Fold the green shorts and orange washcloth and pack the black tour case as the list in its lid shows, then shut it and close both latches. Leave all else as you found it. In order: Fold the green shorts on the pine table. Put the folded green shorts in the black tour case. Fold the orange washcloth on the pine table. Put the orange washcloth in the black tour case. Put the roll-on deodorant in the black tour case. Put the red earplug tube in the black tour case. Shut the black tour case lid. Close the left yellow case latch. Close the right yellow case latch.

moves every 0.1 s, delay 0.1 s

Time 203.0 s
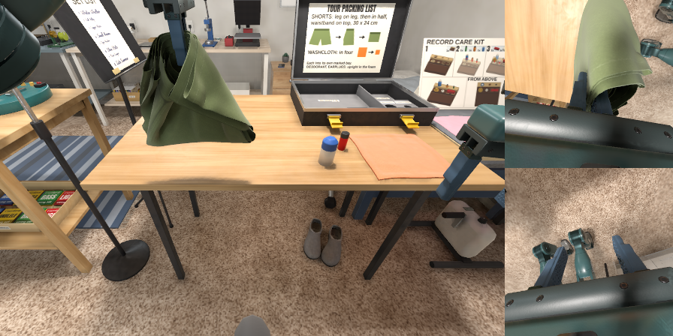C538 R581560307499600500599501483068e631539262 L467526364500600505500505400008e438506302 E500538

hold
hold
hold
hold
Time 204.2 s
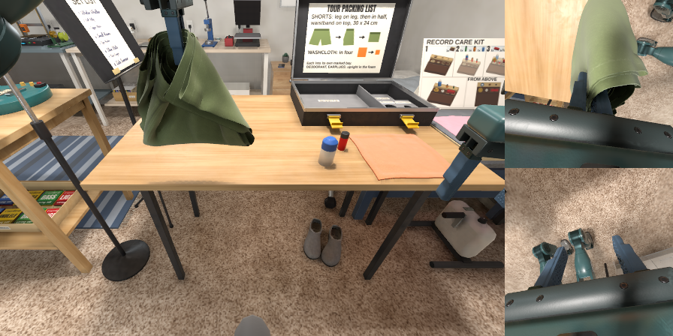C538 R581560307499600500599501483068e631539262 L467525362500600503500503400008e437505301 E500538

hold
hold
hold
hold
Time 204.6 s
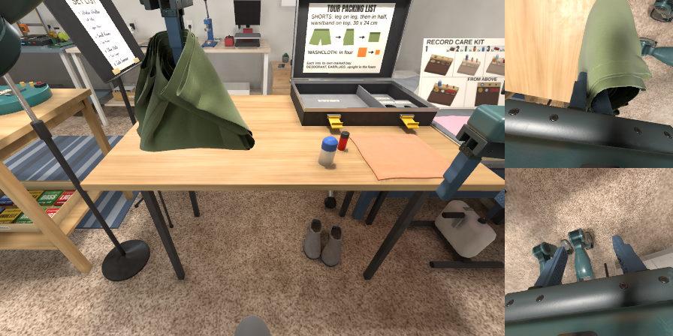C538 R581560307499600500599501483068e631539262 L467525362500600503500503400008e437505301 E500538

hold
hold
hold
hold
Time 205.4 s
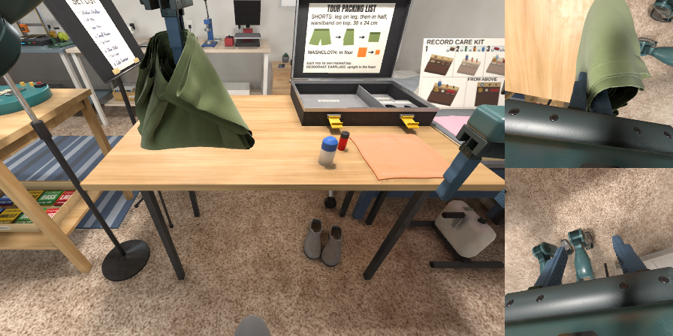C538 R581560307499600500599501483068e631539262 L467525362500600503500503400008e437505301 E500538

hold
hold
hold
hold
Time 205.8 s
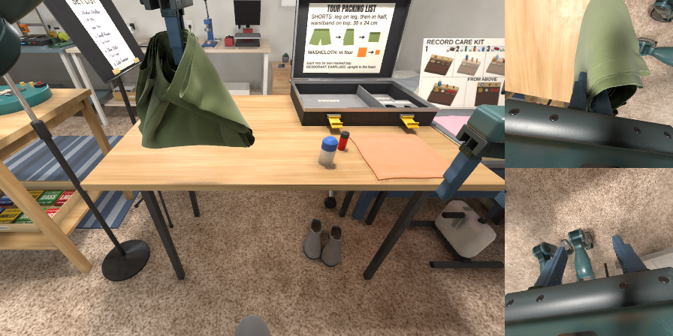C538 R581560307499600500599501483068e631539262 L467525362500600503500503400008e437505301 E500538

hold
hold
hold
hold
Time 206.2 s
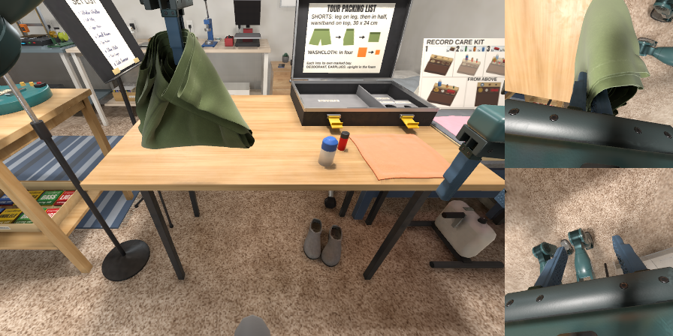C538 R581560307499600500599501483068e631539262 L467525362500600503500503400008e437505301 E500538

hold
hold
hold
hold
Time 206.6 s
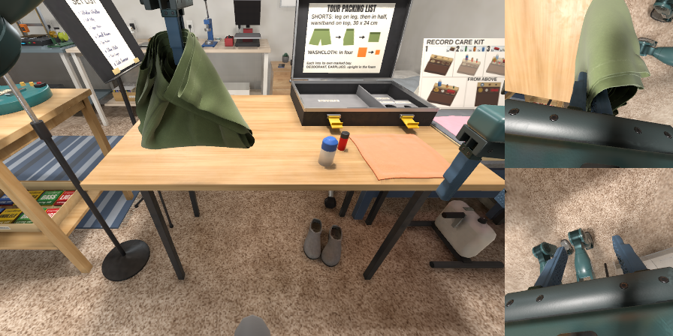C538 R581560307499600500599501483068e631539262 L467525362500600503500503400008e437505301 E500538

hold
hold
hold
hold
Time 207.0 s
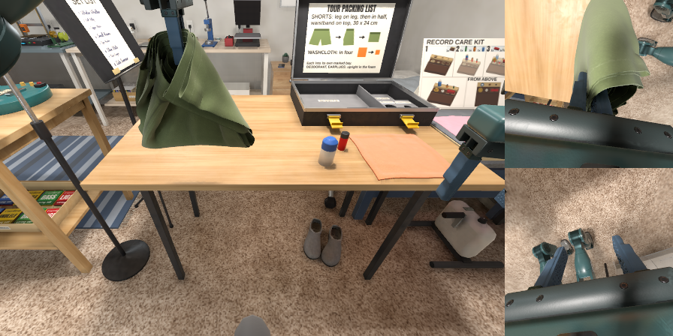C538 R581560307499600500599501483068e631539262 L467525362500600503500503400008e437505301 E500538

hold
hold
hold
hold
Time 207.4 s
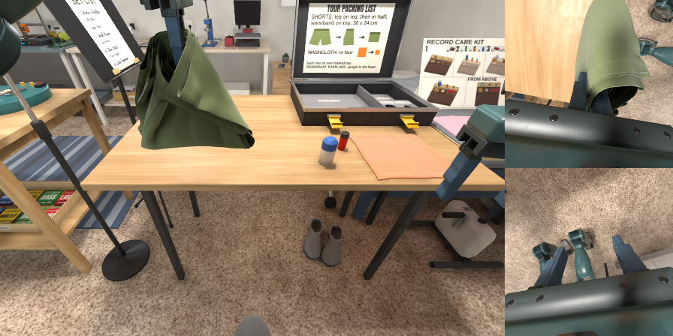C538 R581560307499600500599501483068e631539262 L467525362500600503500503400008e437505301 E500538

L500500499499497499500
L500500498500493499500
L499500497500488499500
L500500496500484499500
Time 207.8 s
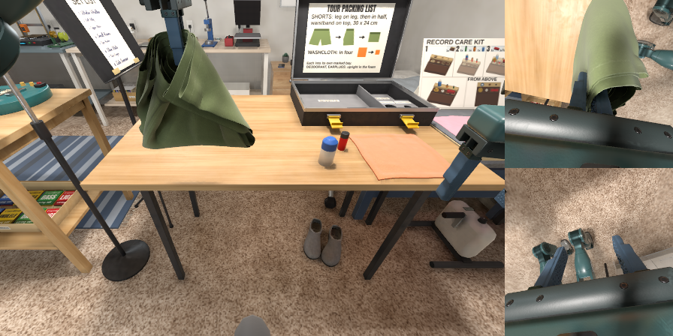C538 R581560307499600500599501483068e631539262 L467526362500600503505503400008e436505301 E500538

L500501496501482499500
L500501496501482499500e489497495
L500501496501482498500e490493494
L500500496501482498500
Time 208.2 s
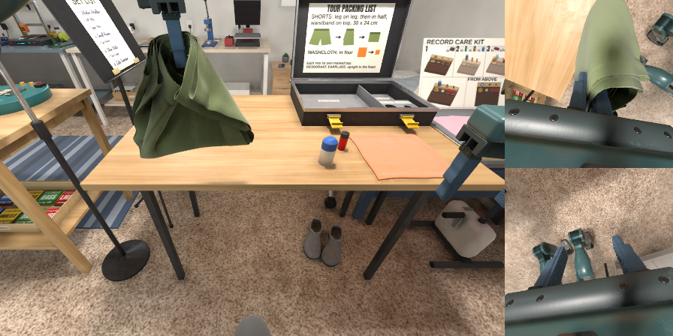C538 R581560307499600500599501483068e631539262 L467526360501600505529504404008e431505300 E500538

L500500497501482499500
L500500497501482499500
L500500497501482499500
L500500498501482498500
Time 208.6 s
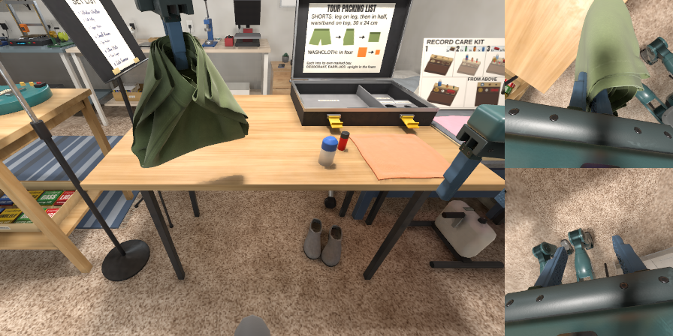C538 R581560307499600500599501483068e631539262 L467527359501600507553505416008e428503299 E500538

L499500498501482498500
L499500498501482499500
L500500499501482499500e497496496
L500500500501482498500
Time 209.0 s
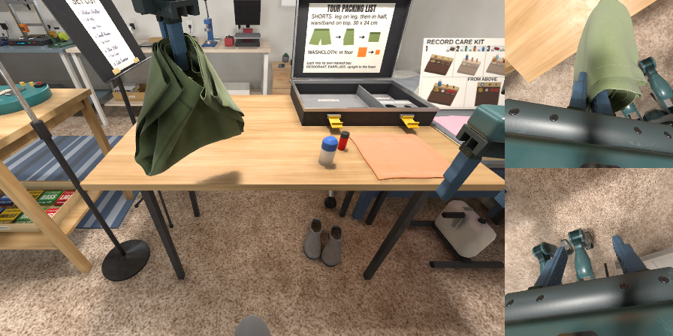C538 R581560307499600500599501483068e631539262 L466527358501600509574505433008e426503298 E500538

L500499500502482498500
L500499500502482498500
L500499500502482497500
L501500500502482496500
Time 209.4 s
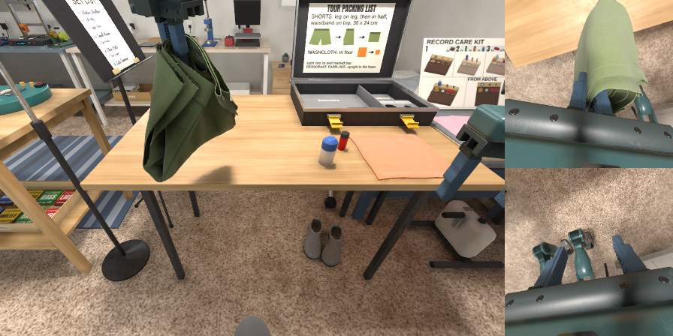C538 R581560307499600500599501483068e631539262 L466527358501599511589505455008e424502297 E500538

L501499500503482496500
L500499501503483497500
L500499501503483497500e495496496
L500499501503483496500
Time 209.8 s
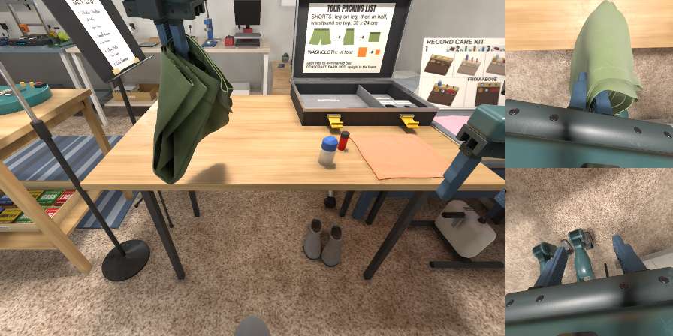C538 R581560307499600500599501483068e631539262 L467527359502599516598501479008e422502296 E500538

L500499500503483496500
L500499500502482496500
L500499501502482497500
L500499501503482497500
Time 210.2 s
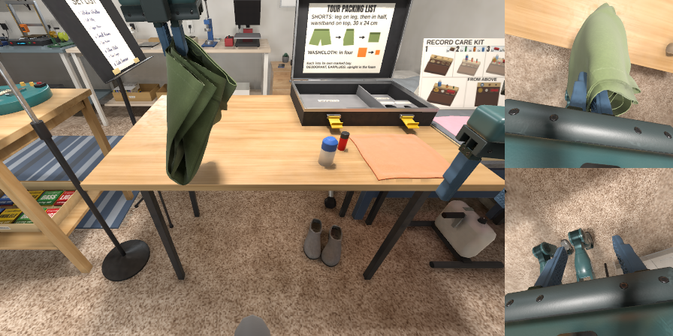C538 R581561307499600500599501483068e631539262 L467527359503598520600496504008e420501295 E500538

L500499500503483496500e496496495
L500499500503482496500
L499499501503482497500
L500499501503483496500
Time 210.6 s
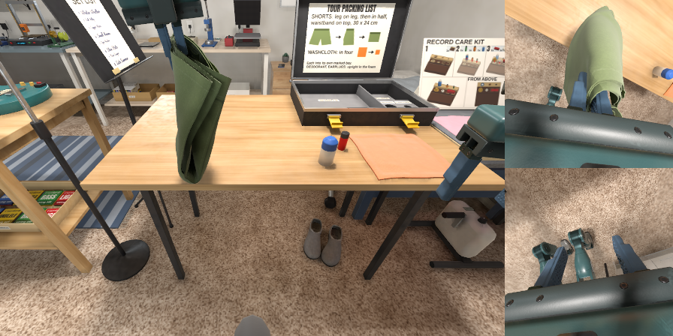C538 R581560307500600500599500483068e631539262 L467527359502597525595491530008e418500293 E500538

L500499501503483495500
L500499501503483495500
L500499501503483494500
L500499501503483493500
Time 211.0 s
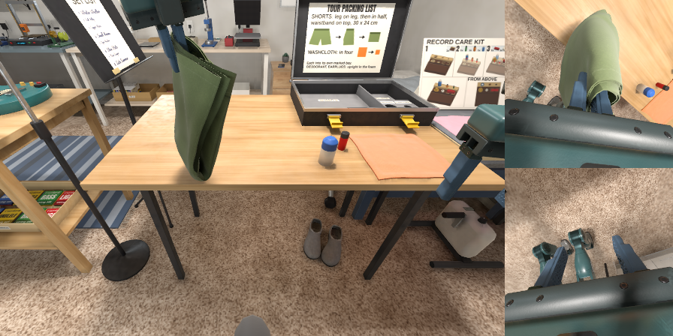C538 R581560307499600500599501483068e631539262 L467527360501596529584483552008e417499292 E500538

L500499502504484493500
L501499503504484493500
L500499503504484493500
L500499503504484493500
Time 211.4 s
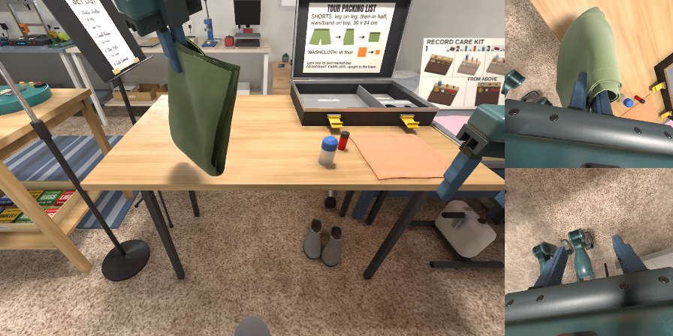C538 R581560307499600500599501483068e631539262 L467527361503594535567473569008e415499291 E500538

L500499503504483493500
L500499504504483493500
L500499504504484493500
L500499504504484493500
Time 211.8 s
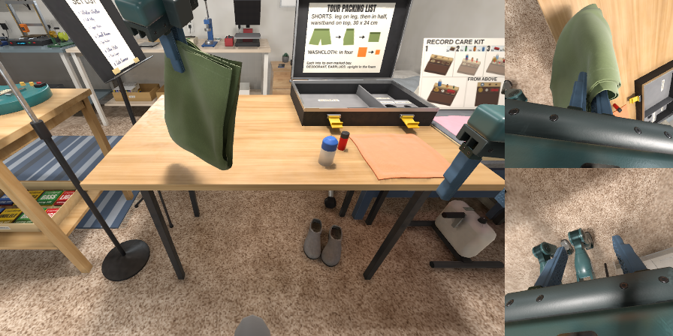C538 R581560307499600500599501483068e631539262 L467527362503591541545463581008e413499291 E500538

L500499504504484493500
L500499504504484493500
L500499505504484493500e500496497
L500499505504485493500e501496497
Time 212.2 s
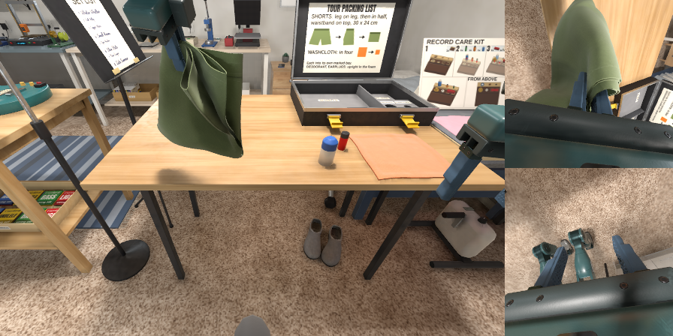C538 R581560307499600500599501483068e631539262 L467527364502589546521455586008e412499290 E500538

L500499502502490495500e501497498
hold
L500499500
hold
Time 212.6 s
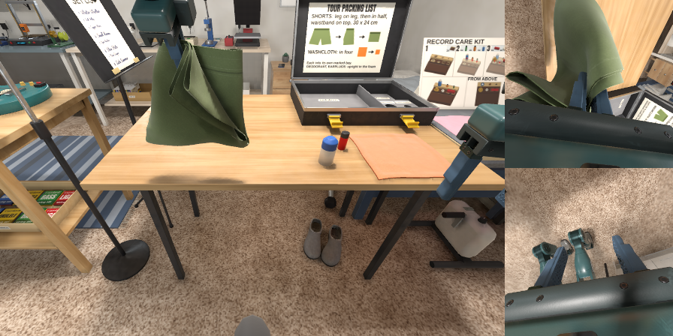C538 R581560307499600500599501483068e631538262 L466527365501587549506451587008e413498289 E500538

hold
hold
hold
L500499500501496499500
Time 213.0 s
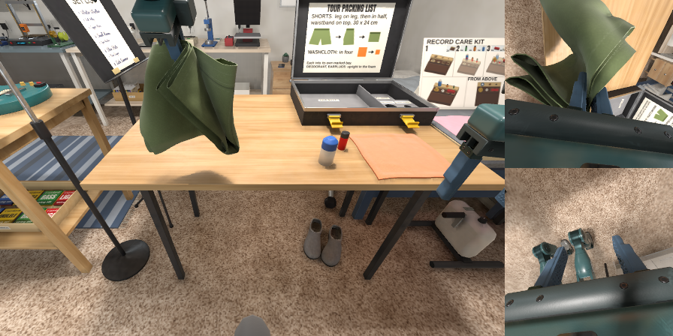C538 R581560307499600500599501483068e631538262 L466527365501587549506451587008e413498289 E500538

L500499501502494498500
L500499501501496498500
hold
hold
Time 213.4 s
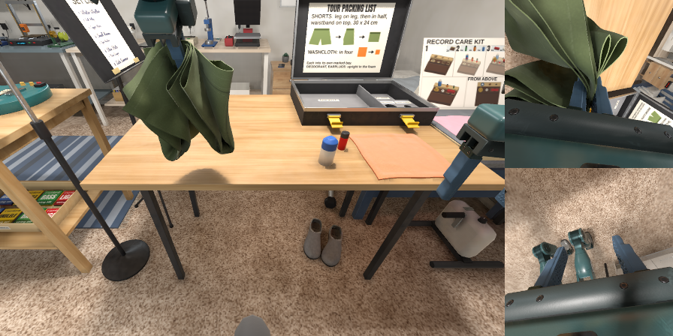C538 R581560307499600500599501483068e631538262 L466527366500586550500450586008e413498289 E500538

hold
hold
hold
hold
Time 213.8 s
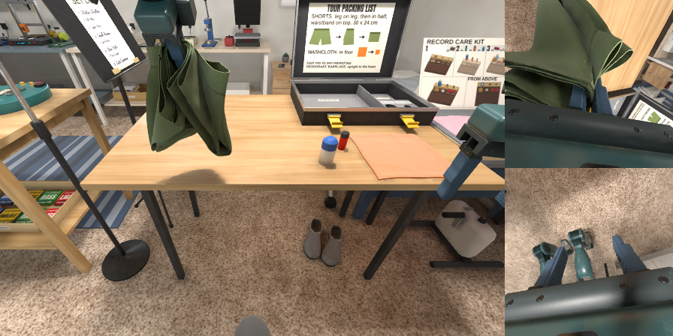C538 R581560307499600500599501483068e631538262 L466527366500587550500450587008e413498289 E500538

hold
hold
hold
hold
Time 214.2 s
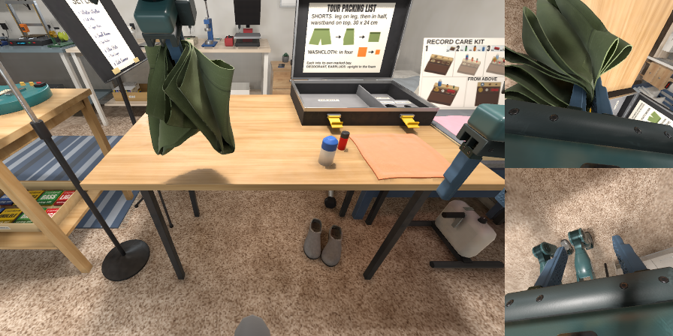C538 R581560307499600500599501483068e631538262 L466527366500587550500450587008e413498289 E500538

hold
hold
hold
hold
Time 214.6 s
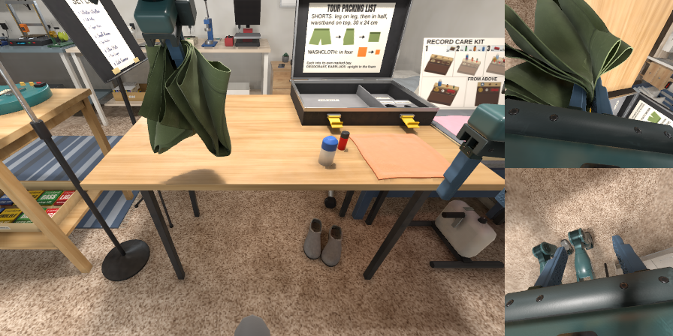C538 R581560307499600500599501483068e631538262 L466527366500587550500450587008e413498289 E500538

hold
hold
hold
hold
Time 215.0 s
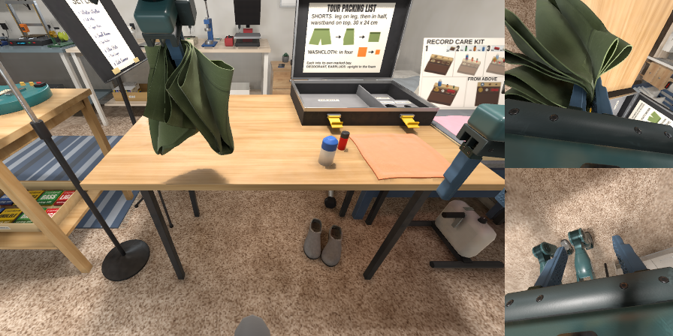C538 R581560307499600500599501483068e631538262 L466527366500587550500450587008e413498289 E500538

hold
hold
hold
hold
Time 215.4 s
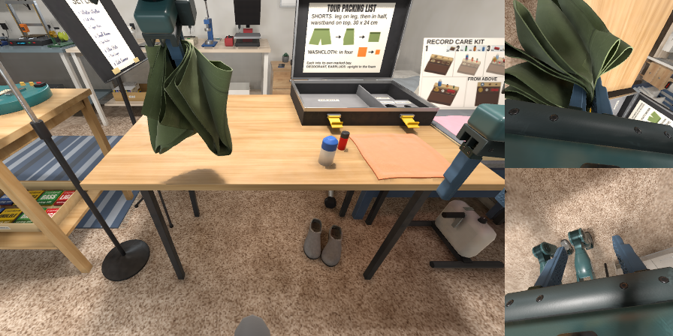C538 R581560307499600500599501483068e631538262 L466527366500587550500450587008e413498289 E500538

hold
hold
hold
hold
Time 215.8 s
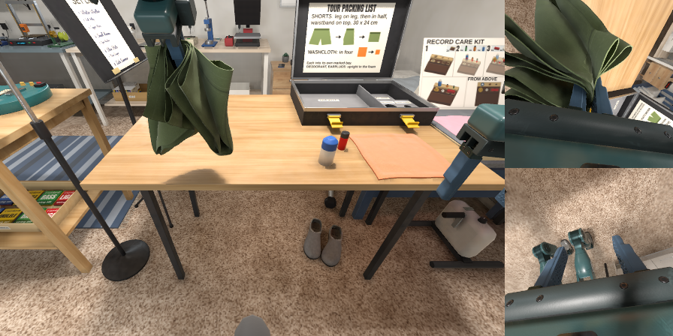C538 R581560307499600500599501483068e631538262 L466527366500587550500450587008e413498289 E500538

hold
hold
hold
hold
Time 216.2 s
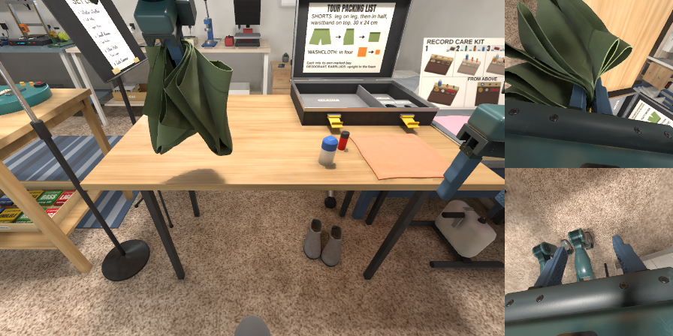C538 R581560307499600500599501483068e631538262 L466527366500587550500450587008e413498289 E500538

hold
hold
hold
hold
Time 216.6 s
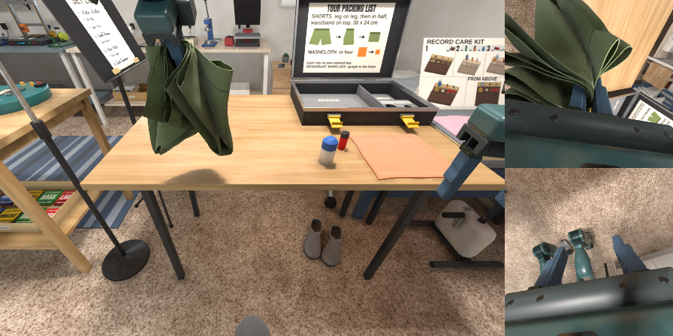C538 R581560307499600500599501483068e631538262 L466527366500587550500450587008e413498289 E500538

hold
hold
hold
hold
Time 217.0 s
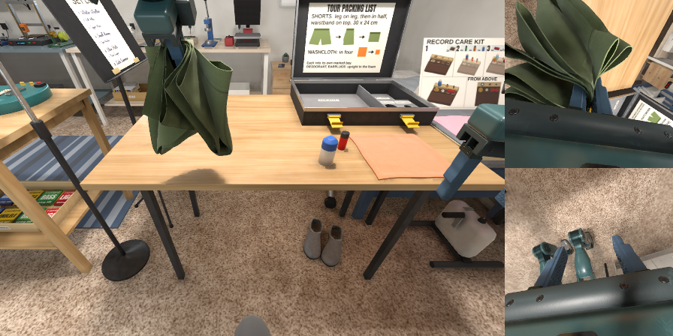C538 R581560307499600500599501483068e631538262 L466527366500587550500450587008e413498289 E500538

hold
hold
hold
hold
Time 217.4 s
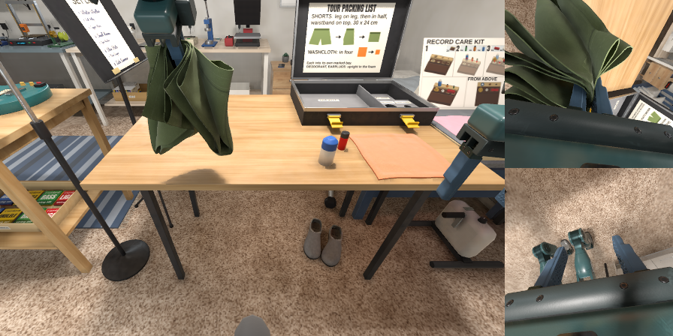C538 R581560307499600500599501483068e631538262 L466527366500587550500450587008e413498289 E500538

hold
hold
hold
hold
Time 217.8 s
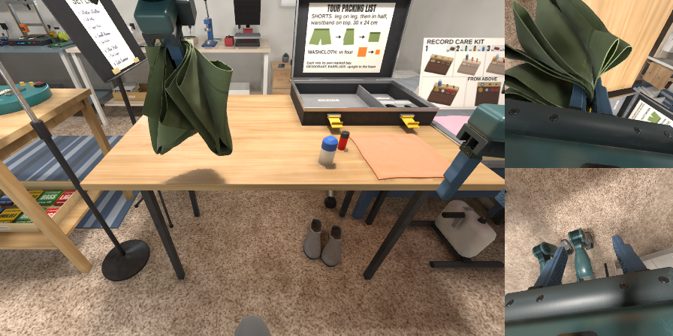C538 R581560307499600500599501483068e631538262 L466527366500587550500450587008e413498289 E500538

hold
hold
hold
hold
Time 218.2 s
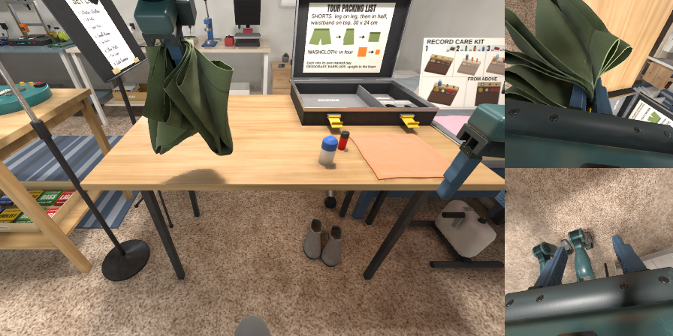C538 R581560307499600500599501483068e631538262 L466527366500587550500450587008e413498289 E500538

hold
hold
hold
L501499498499502501500
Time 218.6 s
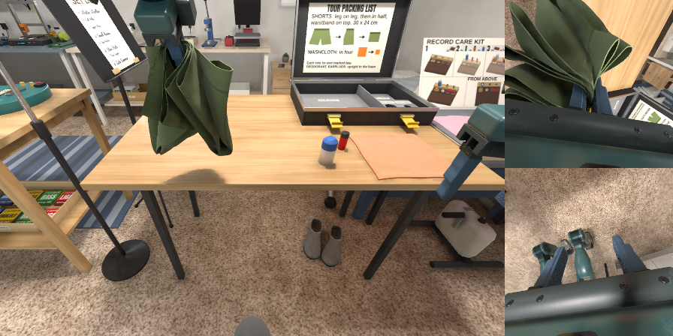C538 R581560307499600500599501483068e631538262 L466527366500587550500450587008e413498289 E500538

L501499497497505501500
L502499495494509502500
L502499493492511503500
L502499491491513504500
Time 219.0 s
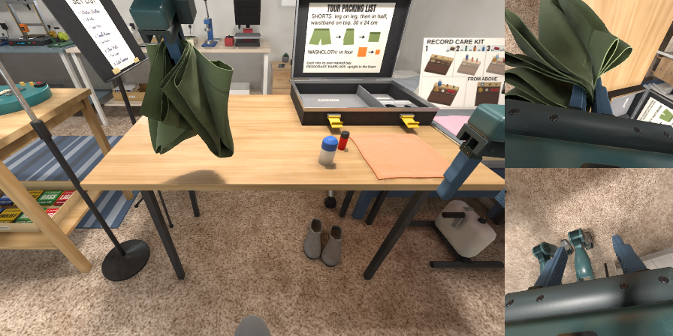C538 R581560307499600500599501483068e631538262 L467527364502590544510456589008e413498290 E500538

L502499491491513504500
L502500492491513504500
L502499493491514504500
L501499493491514504500
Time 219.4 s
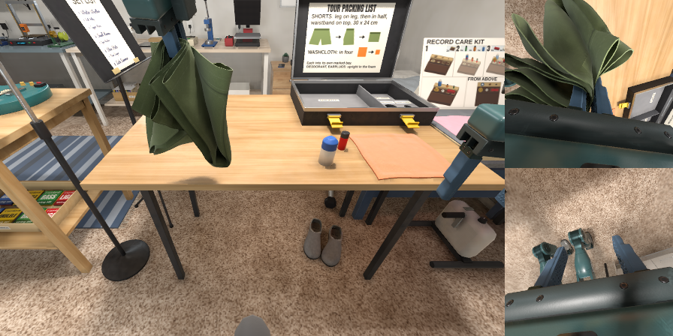C538 R581560307499600500599501483068e631538262 L468527361505595532530469590008e416499292 E500538

L501499492491514504500
L501500492491514504500
L500499493491513504500
L500499493491513504500
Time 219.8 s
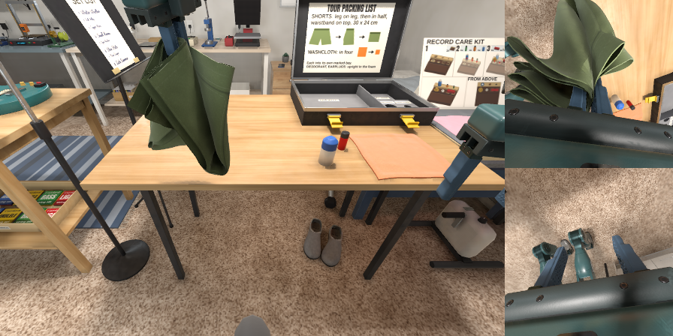C538 R581560307500600500599500483068e631538262 L468527358505598518550482585008e420500294 E500538

L500499493491514504500e514499504
L499500494491514504500e515499504
L499499494491514504500
L498500495492514506500
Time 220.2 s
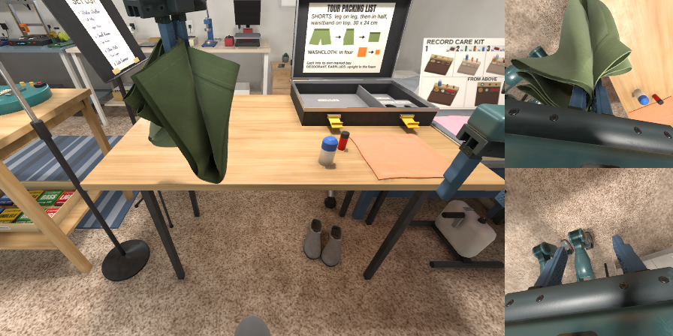C538 R581560307499600500599501483068e631538262 L468527355501600504567496575008e425500296 E500538

L498499495495514508500e515496501
L498499496496514509500e514493496
L497499496496514509500e515491496
L497500497496514509500e514492496
